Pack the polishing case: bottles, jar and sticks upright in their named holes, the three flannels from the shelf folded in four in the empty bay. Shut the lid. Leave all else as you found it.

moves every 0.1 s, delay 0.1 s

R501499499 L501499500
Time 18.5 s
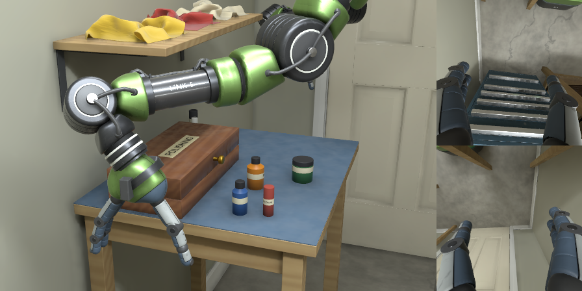C519 R558607720500600500405500531126t500425646i512574647m488574647e585535653 L465607438500600500595500469126t500575645i512426647m488426647e527535476

R503498498501497501500
R506496495501493502500
R510493490502489503500
R513488484503485503500
R515485480503483503500
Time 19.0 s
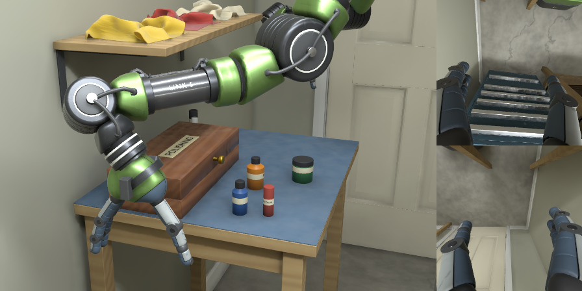C519 R560604718497600502402497520126t500425646i512574647m488574647e589540646 L465607439500600500595500469126t500575645i512426647m488426647e527535476

R516484478503481504500
R516485479503481504500
R516486480504481504500
R516486480504481504500
R516485480504480504500
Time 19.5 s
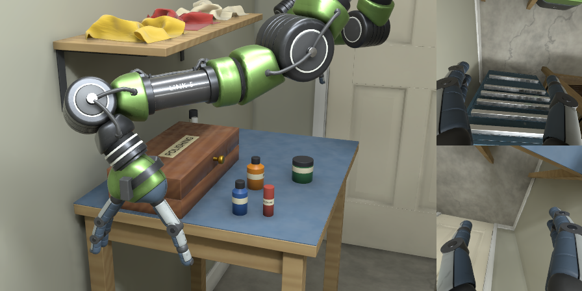C519 R566598709490599505401490491126t500425646i512574647m488574647e599549630 L465607438500600500595500469126t500575645i512426647m488426647e527535476

R515485479503480503500
R514485478503480503500
R511485475503481503500
R508486472504481503500
R504486469504481502500
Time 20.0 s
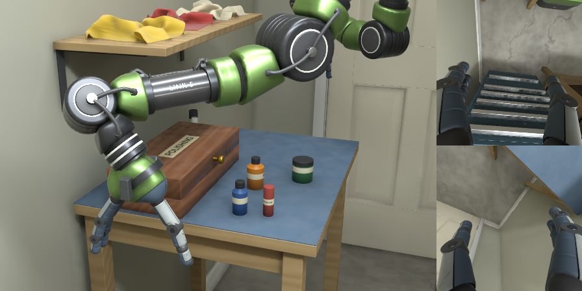C519 R571591699483598507408487462126t500425646i512574647m488574647e607553616 L465607438500600500595500469126t500575645i512426647m488426647e527535476

R501486466504480501500
R498486462503480501500
R495486459503480501500
R492486455503480500500
R489486453504481499500
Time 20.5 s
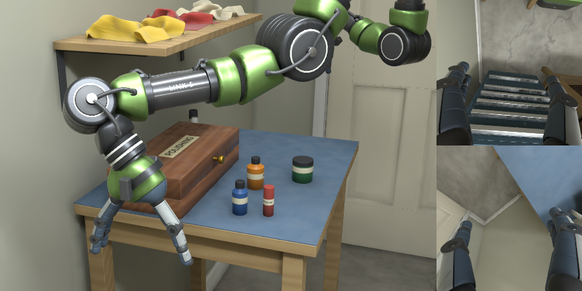C519 R570585682480598507424489436126t500425646i512574647m488574647e617554601 L465607438500600500595500469126t500575645i512426647m488426647e527535476

R488486452504481499500
R487486451503481499500
R487486451503480499500
R487486451503480499500
R487487452503480499500
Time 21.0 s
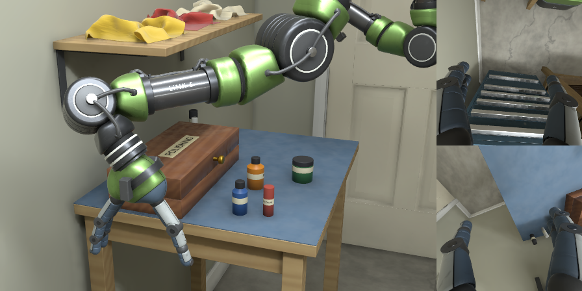C519 R564579660481598507446495416126t500425646i512574647m488574647e630552592 L465607438500600500595500469126t500575645i512426647m488426647e527535476

R487486452503481499500
R487487454503481500500
R488488456503483500500
R490490463502485500500
R492491470501488499500
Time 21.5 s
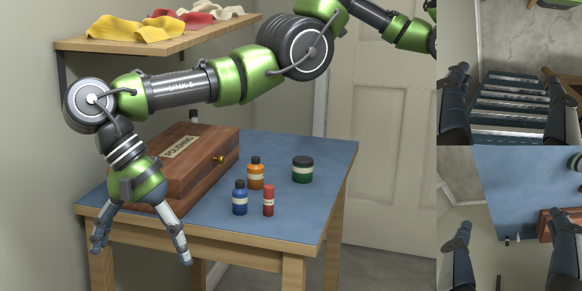C519 R558574640480598507470501405126t500425646i512574647m488574647e641550595 L465607438500600500595500469126t500575645i512426647m488426647e527534476

R495494480501491500500
hold
hold
hold
hold
hold
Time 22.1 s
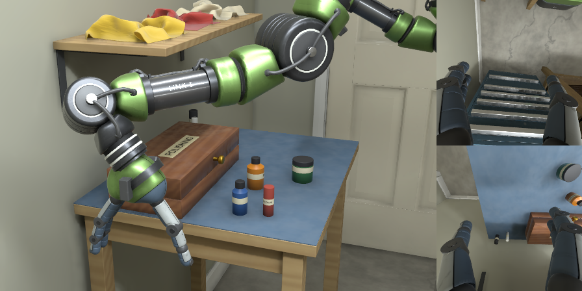C519 R557572635480598507477502403126t500425646i512574647m488574647e643550598 L465607438500600500595500469126t500575645i512426647m488426647e527534476

hold
R502500501
hold
hold
R502500501
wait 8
R501500499t500501500i500499500m500499500
R496502492500501501500t500509500i500491500m500491500
R490506482500501503500t500512500i500488500m500488500
R483510471501502505500t500511500i500489500m500489500
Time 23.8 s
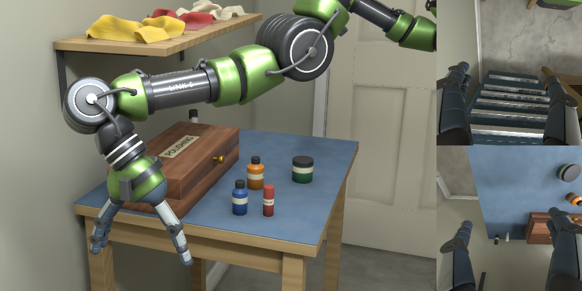C519 R556573634479598507477502403120t500431646i512568647m488568647e643550599 L465607438500600500595500469126t500575645i512426647m488426647e527534476

R478512463501502507500t500511499i500490499m500490499
R476513458501503508500t500511500i500489500m500489500
R475514456501502509500t500511500i500489500m500489500
R474514456501502509500t500512500i500488500m500488500
R474514456501502508500t500511500i500489500m500489500
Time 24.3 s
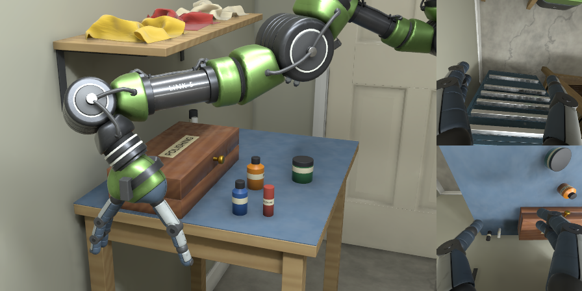C519 R546578617469595510473502404085t500448646i512550647m488550647e639551608 L465607438500600500595500469126t500575645i512426647m488426647e527534476

R475514457501503508500t500511500i500489500m500489500
R475514456501503508500t500512500i500488500m500488500
R475514456501502508500t500504500i500497500m500497500
R474514457501502508500t500513497i500490498m500490498
R474515458500502508500t500503500i500498500m500498500
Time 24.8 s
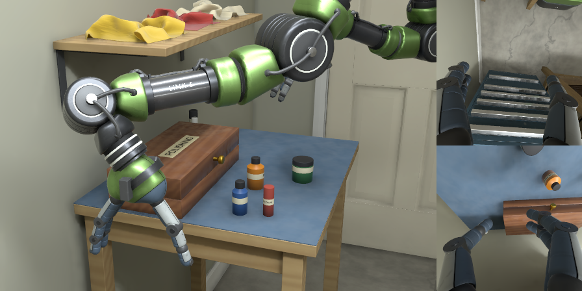C519 R534585598459590514469501405057t500463646i512537647m488537647e626553610 L465607438500600500595500469126t500575645i512426647m488426647e527535476

R474516458500502509500t500512498i500490499m500490499
R473518459501502509500t500497501i500500501m500500501
R473521461502501509500
R472524463502501509500
R472527466502500509500
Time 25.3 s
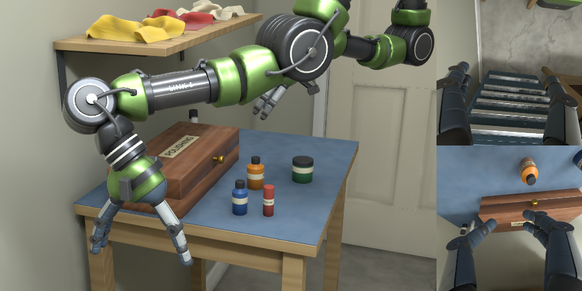C519 R522593580448583518466499406048t500467645i512532647m488532647e614554603 L465607438500600500595500469126t500575645i512426647m488426647e527535476

R473527470502500509500
R475525474502499508500
R480521479502499507500
R485516484501500506500
R491509491
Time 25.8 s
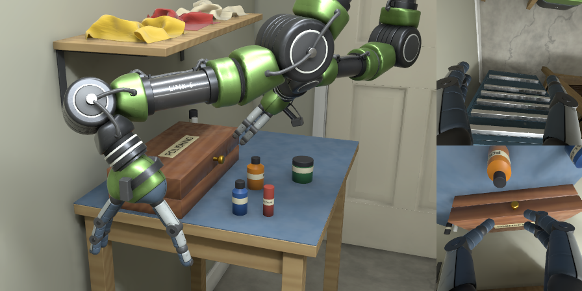C519 R510603567438576521466498406049t500466645i512532647m488532647e604553595 L465607438500600500595500469126t500575645i512426647m488426647e527535477

hold
hold
R502500501500499500500
hold
hold
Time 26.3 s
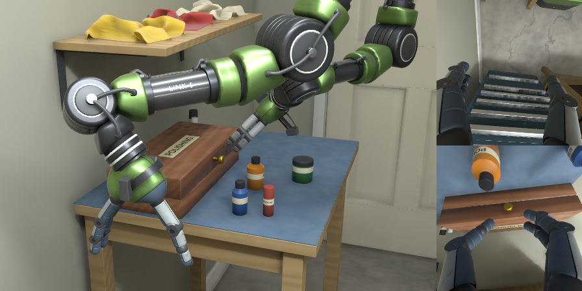C519 R508605566436574521466497406049t500466645i512532647m488532647e603553594 L465607438500600500595500469126t500575645i512426647m488426647e527535477

R498504501500500501500t500501500i500499500m500499500
R495509503501500501500t500508499i500493499m500493499
R491514505502500502500t500503500i500496500m500496500
R488517506502501503500t500507499i500494499m500494499
R487519506502501503500t500516496i500487497m500487497
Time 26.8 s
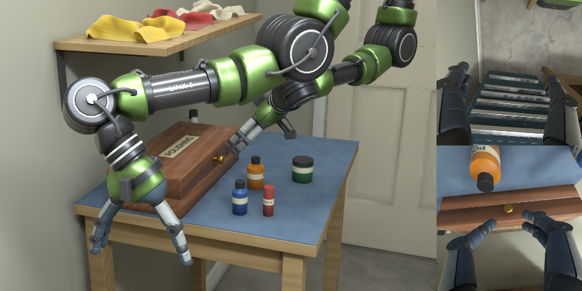C519 R506609567435573522467499406041t500470645i512528647m488528647e601553592 L465607438500600500595500469126t500575645i512426647m488426647e527535477

R487520507502500503500t500500501i500501500m500501500
R488519506502500503500t500495501i500504501m500504501
R489517506502500503500t500492502
R491514505
R493511504501500502500
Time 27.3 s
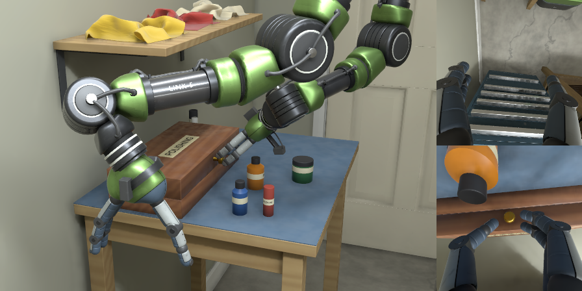C519 R500617569432569524466500406038t500472645i512527647m488527647e597551589 L465607438500600500595500469126t500575645i512426647m488426647e527535477

hold
hold
R501500501
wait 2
Rt500505500i500495500m500495500
hold
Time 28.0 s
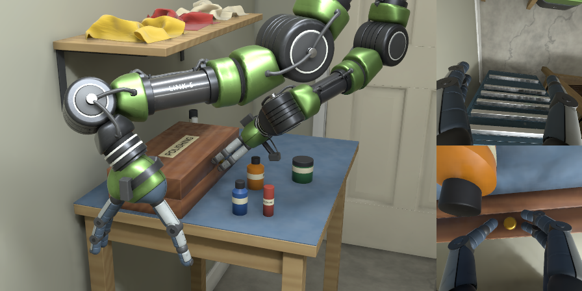C519 R498619570431568525466500406039t500471645i512528647m488528647e595551589 L465607438500600500595500469126t500575645i512426647m488426647e527535477

Rt500505500i500495500m500495500
Rt500505500i500495500m500495500
Rt500505500i500495500m500495500
Rt500505500i500495500m500495500
Rt500505500i500495500m500495500
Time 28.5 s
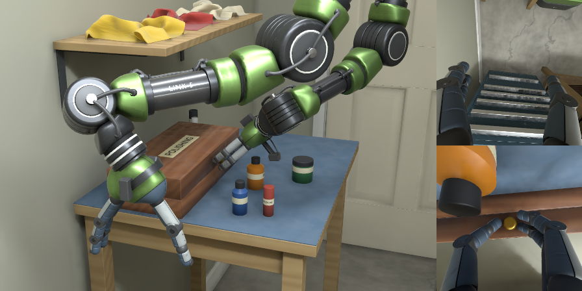C519 R498619570431568525466500406023t500480645i512520647m488520647e595551589 L465607438500600500595500469126t500575645i512426647m488426647e527535477

Rt500505500i500495500m500495500
Rt500505500i500495500m500495500
Rt500499500i500495500m500498500
Rt500499500i500495500m500500499
Ri500495500
